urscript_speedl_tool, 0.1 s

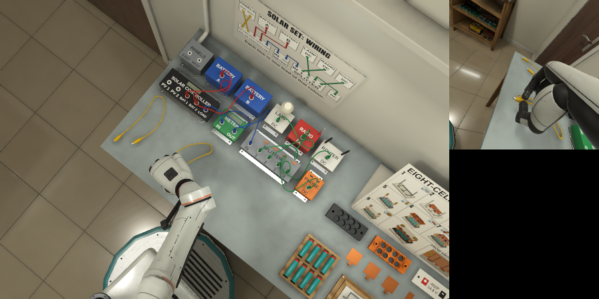R -184 1350 117, -5 100 -1, -66 -3 75, 0, tips 25 52 154, 26 77 156, 10 64 89, -14 61 80, -31 59 72. Base. Camera 1404, 1 99 16, 100 -1 0

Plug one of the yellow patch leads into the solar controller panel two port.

speedl(in_tool([-0.095, 0.069, -0.065, -0.02, -0.71, 0.08]), a=5)
rq_move(255)
set_thumb([0.000, 0.000, 0.000])
set_index([0.000, 0.000, 0.000])
set_middle([0.000, 0.000, 0.000])
set_ring([0.000, 0.000, 0.000])
set_little([0.000, 0.000, 0.000])
set_base([0.000, 0.000, 0.00])
